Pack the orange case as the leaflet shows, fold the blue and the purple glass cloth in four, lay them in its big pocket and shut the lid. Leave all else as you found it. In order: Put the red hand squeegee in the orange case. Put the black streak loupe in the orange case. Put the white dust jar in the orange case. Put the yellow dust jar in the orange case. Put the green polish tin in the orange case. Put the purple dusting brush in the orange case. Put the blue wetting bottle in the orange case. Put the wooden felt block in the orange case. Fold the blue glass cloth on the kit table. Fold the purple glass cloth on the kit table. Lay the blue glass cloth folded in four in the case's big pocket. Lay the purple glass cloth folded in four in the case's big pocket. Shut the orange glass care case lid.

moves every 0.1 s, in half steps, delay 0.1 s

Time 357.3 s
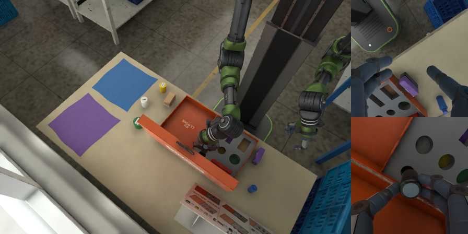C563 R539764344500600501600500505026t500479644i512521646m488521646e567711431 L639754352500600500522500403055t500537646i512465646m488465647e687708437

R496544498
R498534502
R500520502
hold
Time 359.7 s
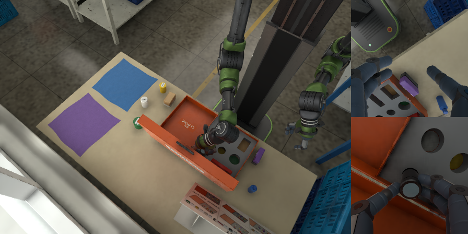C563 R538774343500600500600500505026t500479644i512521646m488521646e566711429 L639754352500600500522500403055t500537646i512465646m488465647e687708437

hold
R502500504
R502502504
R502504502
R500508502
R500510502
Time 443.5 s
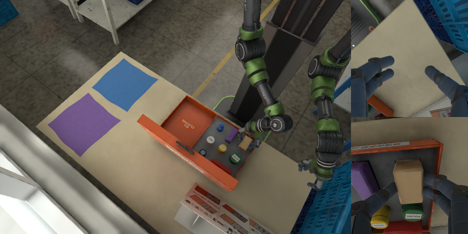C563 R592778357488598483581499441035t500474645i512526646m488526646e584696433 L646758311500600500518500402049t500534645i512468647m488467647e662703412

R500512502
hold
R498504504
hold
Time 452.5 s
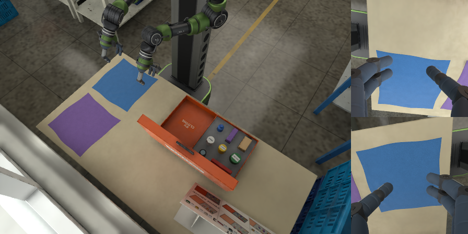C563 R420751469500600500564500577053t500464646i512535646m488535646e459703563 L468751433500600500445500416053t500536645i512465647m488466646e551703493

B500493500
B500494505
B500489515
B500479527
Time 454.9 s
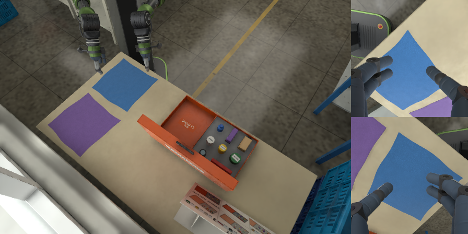C563 R408751451500600500496500600053t500464646i512535646m488535646e372703547 L467751456500600500515500401053t500536645i512465647m488466646e488703556

B500495505
B500494506
B500494507
B500494508
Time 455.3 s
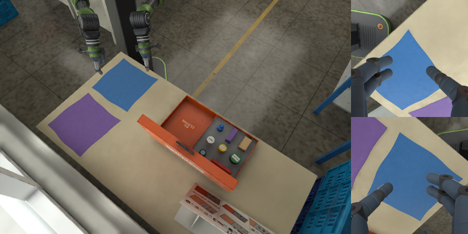C563 R407751450500600500495500600053t500464646i512535646m488535646e370703546 L466751456500600500516500401053t500536645i512465647m488466646e486703556

B500493509
B500492509
B500492510
B500491511
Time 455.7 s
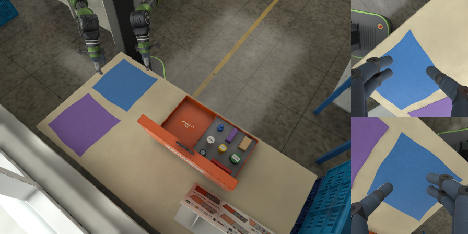C563 R407751449500600500492500600053t500464646i512535646m488535646e368703544 L466751457500600500519500402053t500536645i512465647m488466646e484703557

B500490512
B500490512
B500490513
B500489513
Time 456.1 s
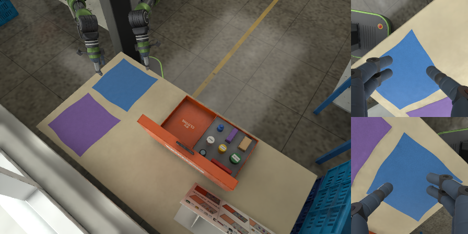C563 R407751448500600500489500599053t500464646i512535646m488535646e364703542 L465751458500600500522500402053t500536645i512465647m488466646e480703559

B500489513
B500489513
B500489514
B500489514
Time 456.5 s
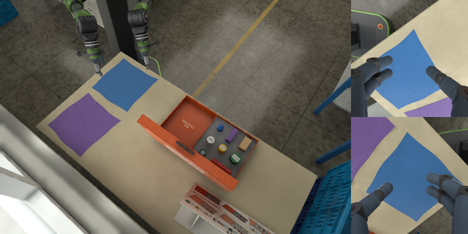C563 R407751447500600500485500599053t500464646i512535646m488535646e361703539 L465751459500600500526500403053t500536645i512465647m488466646e475703560

B500489513
B500489513
B500490513
B500490512
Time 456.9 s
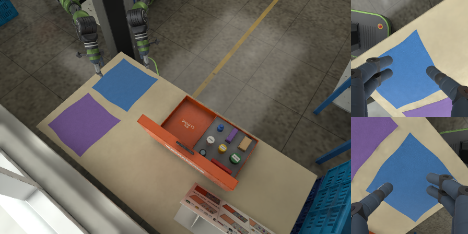C563 R407751446500600500481500598053t500464646i512535646m488535646e357703536 L464751460500600500530500405053t500536645i512465647m488466646e471703562

B500490511
B500491511
B500492510
B500492509
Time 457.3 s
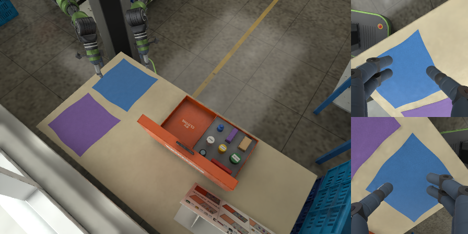C563 R407751445500600500478500597053t500464646i512535646m488535646e354703533 L464751461500600500533500406053t500536645i512465647m488466646e467703563

B501493509
B501494508
B500495506
B499495505
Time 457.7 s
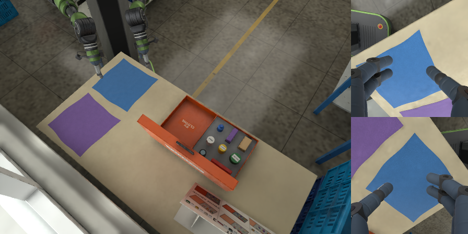C563 R407751444500600500475500597053t500464646i512535646m488535646e352703530 L464751461500600500535500406053t500536645i512465647m488466646e464703563

B500496505
hold
B500499502
hold
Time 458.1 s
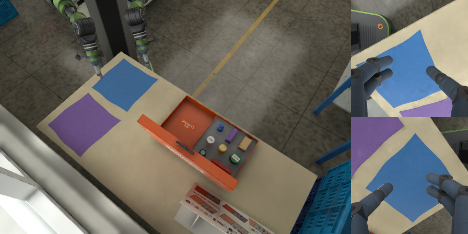C563 R407751444500600500474500597053t500464646i512535646m488535646e351703529 L463751462500600500536500407053t500536645i512465647m488466646e462703564

hold
hold
hold
hold
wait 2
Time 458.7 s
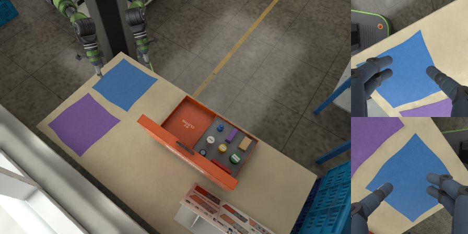C563 R407751443500600500474500597053t500464646i512535646m488535646e351703529 L463751462500600500536500407053t500536645i512465647m488466646e462703564

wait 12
B499498502
B498491510
B495480522
B493469534
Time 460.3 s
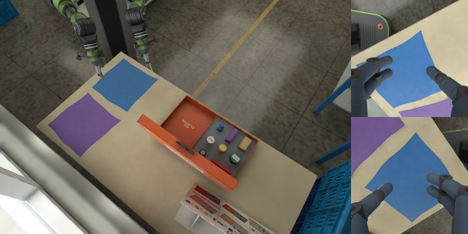C563 R408751443500600500472500596053t500464646i512535646m488535646e349703529 L464751463500600500538500408053t500536645i512465647m488466646e460703564

B490459545
B489450554
B488442561
B488438567
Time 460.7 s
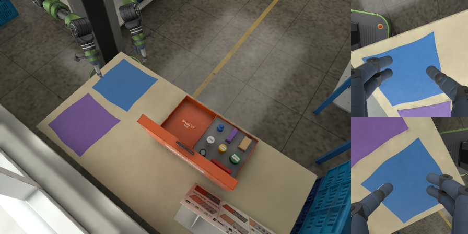C563 R404751444500600500459500591053t500464646i512535646m488535646e337703521 L457751470500600500551500414053t500536645i512465647m488466646e443703570

B487435571
B487434573
B487436572
B487439568
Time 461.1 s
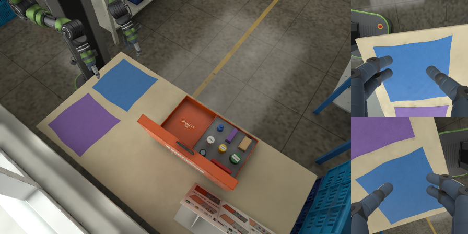C563 R400751441500600500441500581053t500464646i512535646m488535646e318703503 L446751479500600500568500426053t500536645i512465647m488466646e412703573

B488443562
B489449556
B491458547
B492468536
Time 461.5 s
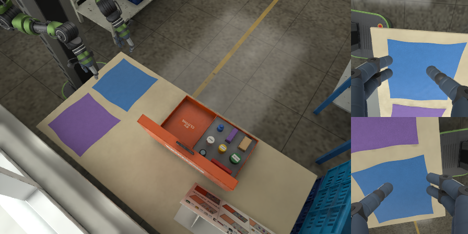C563 R397751439501600500428500569053t500464646i512535646m488535646e305703485 L435750484500600500580500440053t500536645i512465647m488466646e384703571

B495478524
B497489512
hold
hold
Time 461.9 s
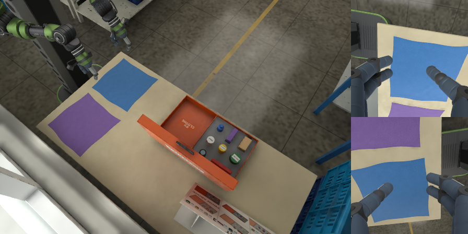C563 R396751438500600500423500564053t500464646i512535646m488535646e301703476 L432751486500600500583500445053t500536645i512465647m488466646e372703569

hold
hold
hold
hold
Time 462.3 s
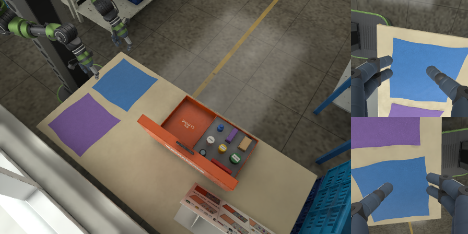C563 R397751439500600500424500564053t500464646i512535646m488535646e301703477 L433751486500600500583500444053t500536645i512465647m488466646e373703569

R498504500 L498504500
R500518502e502518500 L500518502e500518500
R500536502e502536500 L500536502e500536500
R500554502e500552500 L500554502e500552500
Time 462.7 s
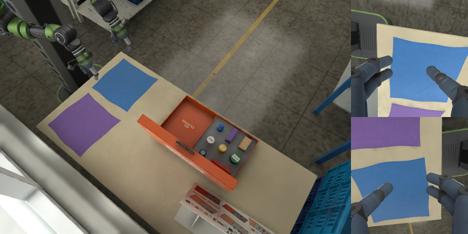C563 R396753439500600500424500564053t500464646i512535646m488535646e301704477 L432752486500600500583500444053t500536645i512465647m488466646e372704569

R498564502e500556500 L498564500e500556500
R498562500e500556500 L498562500e500556500
R498560502e500556500 L498558500e500556500
R498556502e500556500 L498556502e500556500
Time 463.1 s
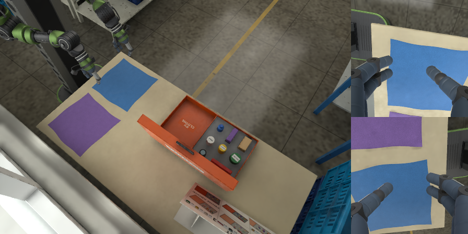C563 R396763439500600500424500564053t500464646i512535646m488535646e301712477 L432762486500600500583500444053t500536645i512465647m488466646e372712569

R498554502e500556500 L498556502e500556500
R498552502e500556500 L498554502e500556500
R500546500e502556500 L500546502e500556500
R500534500e502550500 L500534502e500550498
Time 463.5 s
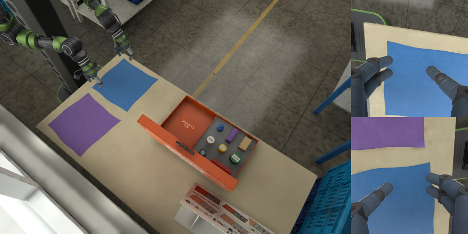C563 R396772439500600500424500564053t500464646i512535646m488535646e301721477 L432771486500600500583500444053t500536645i512465647m488466646e372721569

hold
L498506500
hold
hold
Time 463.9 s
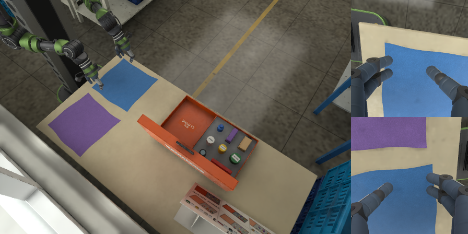C563 R396775439500600500424500564053t500464646i512535646m488535646e301727477 L432774486500600500583500444053t500536645i512465647m488466646e372727569

hold
R510506494500498500500 L510506492
R522510484t500501500m500499500 L522512482500502500500t500499500i500501500m500501500
R538516475500496500500i500499500 L534518473500504500500
R546522469500496500500i500500501 L543522467
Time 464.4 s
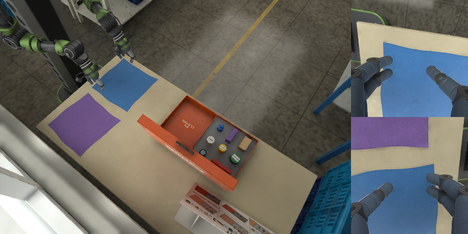C563 R398775438500600500423500564053t500464646i512535646m488535646e303727476 L433775485500600500583500444053t500536645i512465647m488466646e373727568

R555524465500494500500i500499500 L549526461500504500500t500496500i500503500m500503500
R559526463500494500500t500501500 L553528459500504500500t500499500i500501500m500501500
R555526465498494500500i500498500m500499500 L549528461500506500500t500496500i500503500m500503500
R548526469498494500500i500499500 L543528467t500501500i500499500m500499500
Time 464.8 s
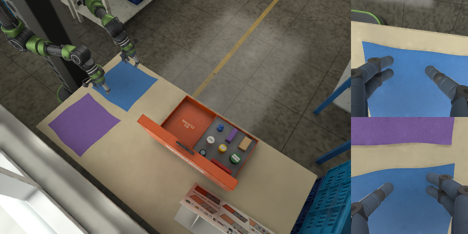C563 R406779433500600501421499562052t500465646i512534647m488534646e311728473 L441779479500600500582500442049t500533645i512467647m488467647e378728560

R534528479 L530530476i500499500
R522530486 L518532486i500499500m500499500
R508530494500498498500 L508530494
R502526498 L502524498
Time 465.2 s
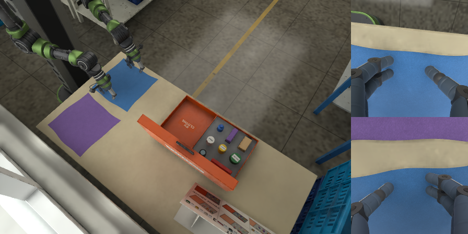C563 R413784428499600500420499560050t500466646i512533647m488533646e318727471 L447784474499600501581501441050t500534645i512467647m488467646e382727554

hold
L498508500
hold
hold
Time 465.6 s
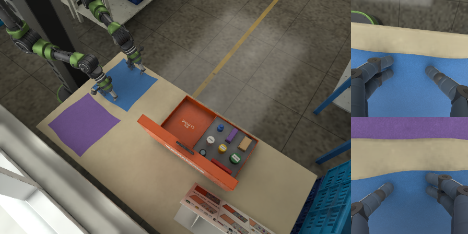C563 R413787428500600500419500559050t500466646i512533646m488533646e319727470 L447787474500600501581501441050t500534645i512467646m488467646e382727554

hold
R500502502
Rt500503500i500497500m500497500 Lt500498500i500503500m500502500
Rt500507498i500495499m500495499 L498504502t500493499i500505499m500505499
R498504502t500514496i500490498m500490498 Lt500486497i500511498m500511498
Rt500517495i500487497m500487497 Lt500481495i500515497m500515497
